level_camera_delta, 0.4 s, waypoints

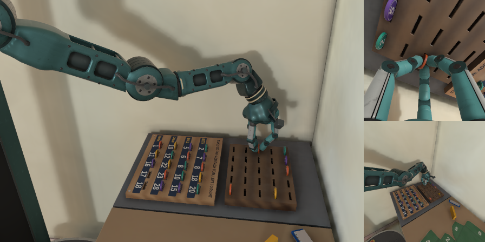R 203 583 877, 0 100 0, -99 0 17, 7, tips 0 -13 153, 11 6 153, -10 5 153. Base. Camera 628, -2 49 87, 100 4 0

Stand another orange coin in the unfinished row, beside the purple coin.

R493476498500500500493t500518490i484490488m516491488 B500500500
